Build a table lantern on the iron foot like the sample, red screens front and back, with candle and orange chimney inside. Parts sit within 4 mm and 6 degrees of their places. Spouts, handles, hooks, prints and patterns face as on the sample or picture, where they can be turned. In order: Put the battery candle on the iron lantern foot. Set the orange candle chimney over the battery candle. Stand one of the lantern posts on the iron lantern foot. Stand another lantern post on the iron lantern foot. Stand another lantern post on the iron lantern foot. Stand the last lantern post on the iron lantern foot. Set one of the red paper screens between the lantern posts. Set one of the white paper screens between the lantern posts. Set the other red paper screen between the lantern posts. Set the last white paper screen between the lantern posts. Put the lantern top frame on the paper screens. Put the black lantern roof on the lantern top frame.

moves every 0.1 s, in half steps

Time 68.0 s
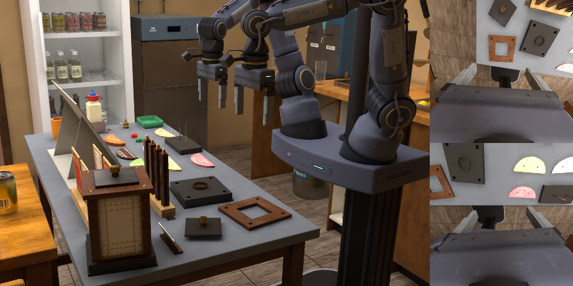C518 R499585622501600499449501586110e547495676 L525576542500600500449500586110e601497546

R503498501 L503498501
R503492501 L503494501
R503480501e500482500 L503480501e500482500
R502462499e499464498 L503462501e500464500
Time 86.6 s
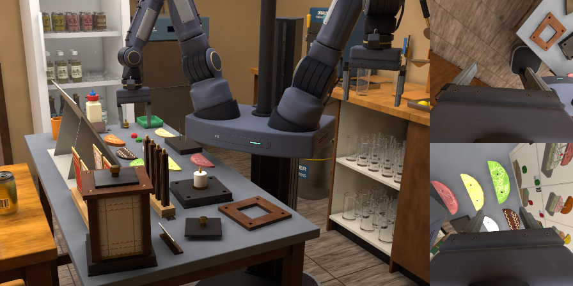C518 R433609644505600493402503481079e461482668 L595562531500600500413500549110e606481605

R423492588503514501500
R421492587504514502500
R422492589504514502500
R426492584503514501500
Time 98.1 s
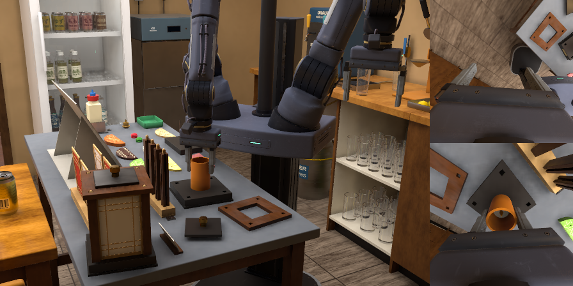C518 R491625576500600500405500532057e495496610 L595562531500600500413500549110e606481605

hold
hold
hold
R501500502
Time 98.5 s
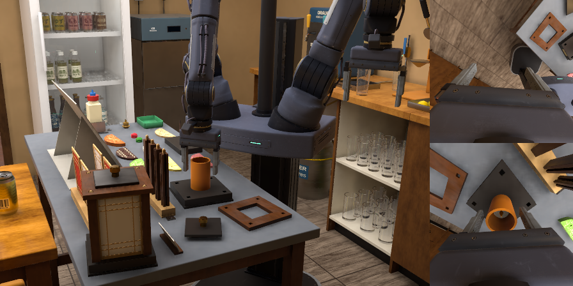C518 R491625576500600500405500532080e495496610 L595562531500600500413500549110e606481605

hold
hold
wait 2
R499474503
R497446502498500501460
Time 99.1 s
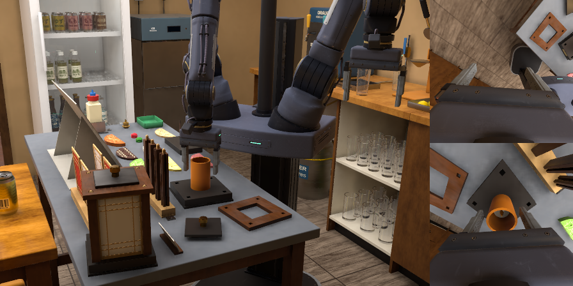C518 R491624576500600500405500532080e495495611 L595562531500600500413500549110e606481605

R492422498498496501460
R484418494500490500460
R472420482500480500460
R462432475500470500464
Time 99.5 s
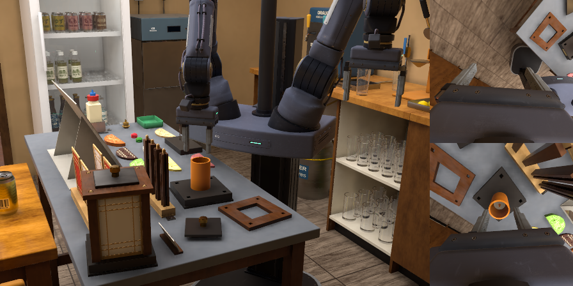C518 R488607574500600500403500524047e492487623 L595562531500600500413500549110e606481605

R455436472500464500500
R454440470500464500500e470492517
R454450470501466502500e476498506
R455464472501466502500
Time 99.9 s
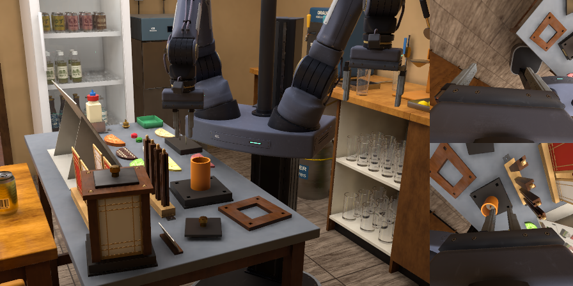C518 R478594568500600500400500498026e485485627 L595562531500600500413500549110e606481605

R455482472500466500500
R455494472500464500500
R455500472500466500500
R457502471500466500500
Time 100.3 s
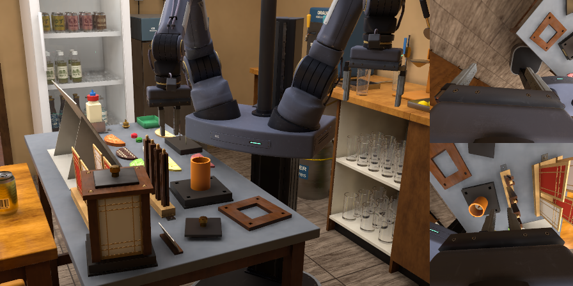C518 R469592561500600500404500472026e478487624 L595562531500600500413500549110e606481605

R462504475500470500500
R471506481500476500500
R483504492500486500500
hold
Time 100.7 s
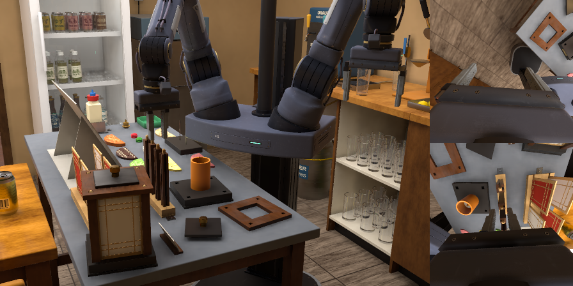C518 R463593557500600501410501456026e474490620 L595562531500600500413500549110e606481605

hold
hold
R500512500497502499500
R502524499497504499500
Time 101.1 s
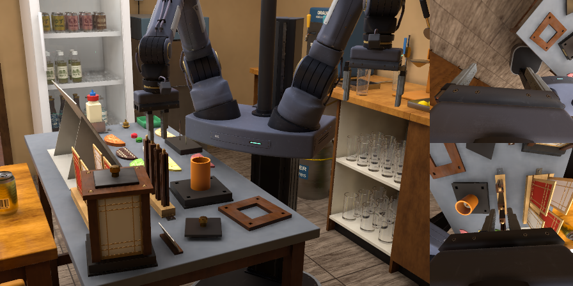C518 R463594556500600500410500456026e474490620 L595562531500600500413500549110e606481605

R502530499
R501528502
hold
R499504503
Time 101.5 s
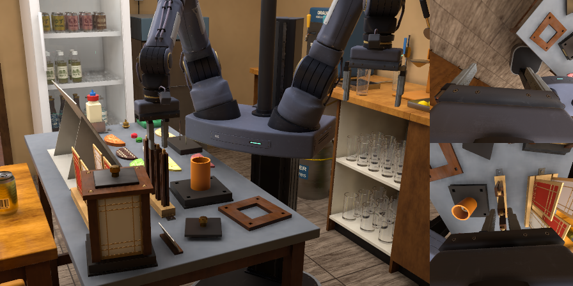C518 R463600556500600500409500458026e474492617 L595562531500600500413500549110e606481605

hold
R499500503500500500474
hold
hold
hold
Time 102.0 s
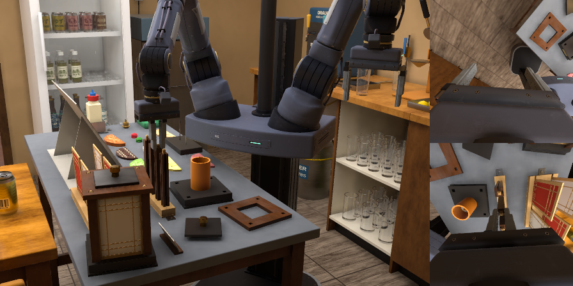C518 R463600556500600500409500458007e474492617 L595562531500600500413500549110e606481605

hold
hold
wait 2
R501474502
R504450502
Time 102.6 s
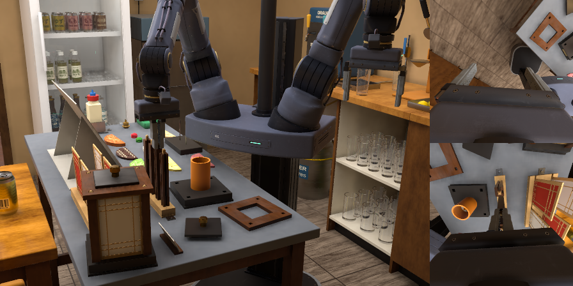C518 R463598556500600500409500458006e474492618 L595562531500600500413500549110e606481605

R519432507
R538430514500502500500
R558426520
R570428524500504500500
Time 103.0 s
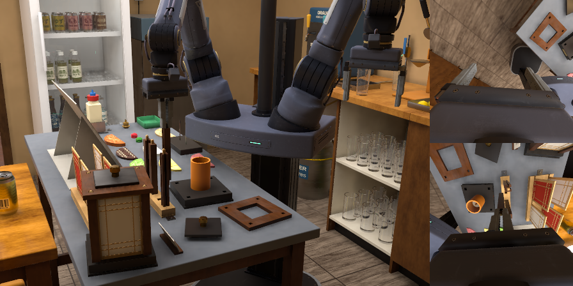C518 R470584558500600499409500458006e477486626 L595562531500600500413500549110e606481605

R578428525500504500500e535474544
R580434524500504500500
R587450527500504500500
R592474528502504499500
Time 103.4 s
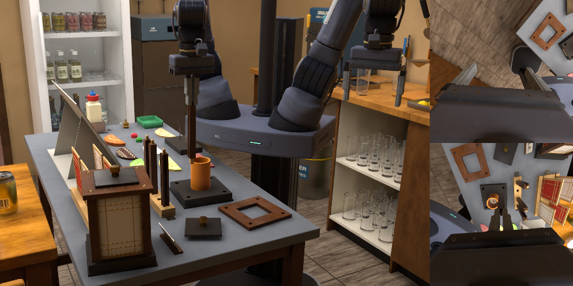C518 R488570563500600499408500461006e484481636 L595562531500600500413500549110e606481605

R584510527502504499500
R572544523
R552572518500502500500
R541590516
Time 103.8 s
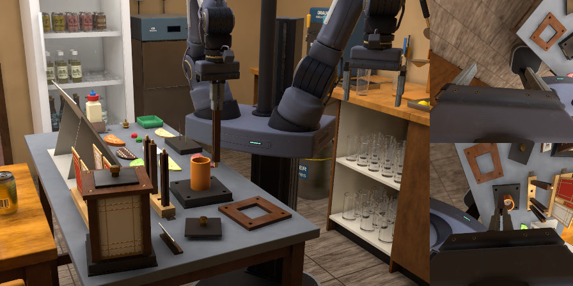C518 R504578567500600500407500463006e490481634 L595562531500600500413500549110e606481605

R529584512
R520566509499502498500
R512538507
hold
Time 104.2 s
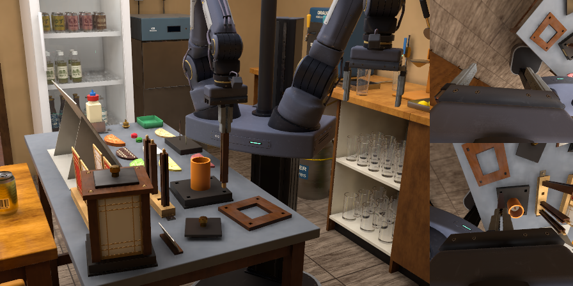C518 R508593569500600500407500464006e494484628 L595562531500600500413500549110e606481605

hold
hold
R500504500
R500510500500502500500
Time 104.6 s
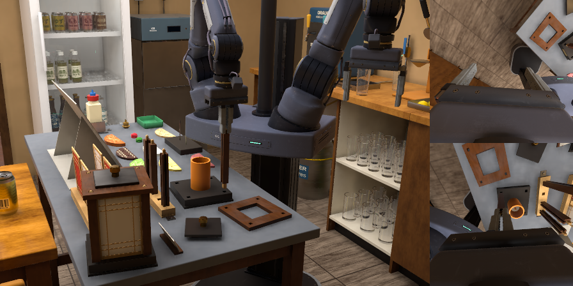C518 R509593569500600500407500464006e494484627 L595562531500600500413500549110e606481605

R501514502
R499516503
R499516503
R499514503
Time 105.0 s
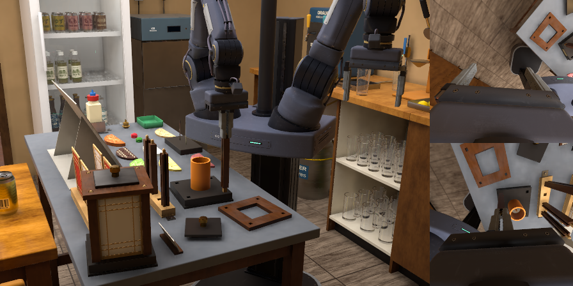C518 R509596568500600500406500465006e495485625 L595562531500600500413500549110e606481605

R499518506498500501500
R499522506
R499524506
R499524506
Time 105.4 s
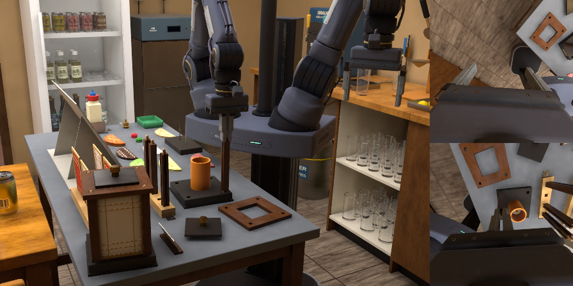C518 R509599568500600500406500465006e496486624 L595562531500600500413500549110e606481605

R498520504
hold
R498514504500500500500
hold
R499512506
R498504504
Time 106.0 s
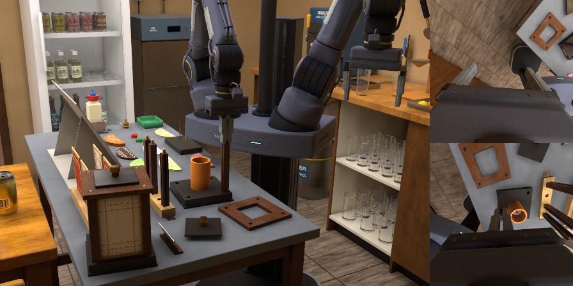C518 R509600568500600499406500465006e496486624 L595562531500600500413500549110e606481605

R498496501
R498494501
hold
hold
R498494504500500500520
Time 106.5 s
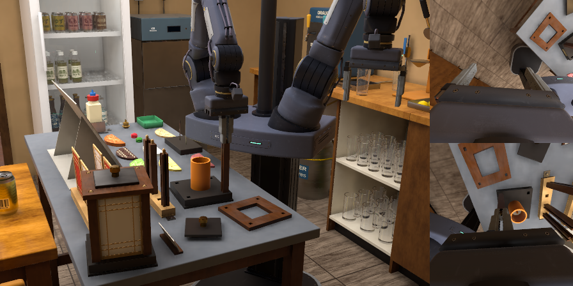C518 R509600568500600500406500465006e496486624 L595562531500600500413500549110e606481605

hold
hold
hold
hold
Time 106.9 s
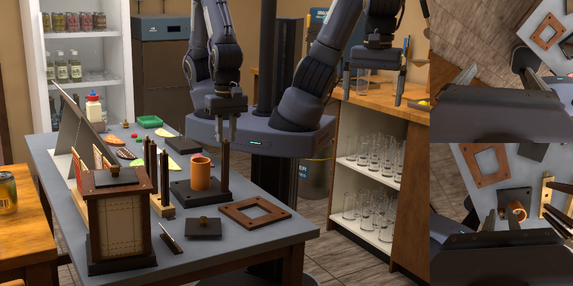C518 R509599568500600500406500465026e495486624 L595562531500600500413500549110e606481605

hold
R499500503
hold
hold
hold
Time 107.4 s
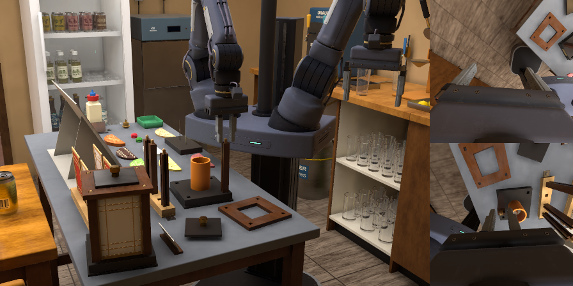C518 R509599568500600500406500465026e496486624 L595562531500600500413500549110e606481605

R493472504
R482450505
R444456510498498501500e471482536
R409480514500494500500e455488527
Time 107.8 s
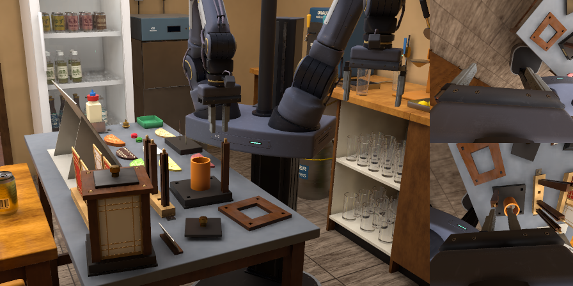C518 R501592569500600499407499464026e492483629 L595562531500600500413500549110e606481605

R389494517500494500500
R386500519500494500500
R389502520501494502500
R389500520500494500500
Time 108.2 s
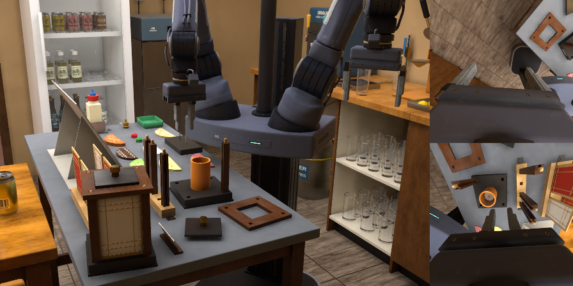C518 R477592573500600500408500460026e480483633 L595562531500600500413500549110e606481605

R390500519500494500500
R392502517501496502500
R403506515501496502500
R427508512
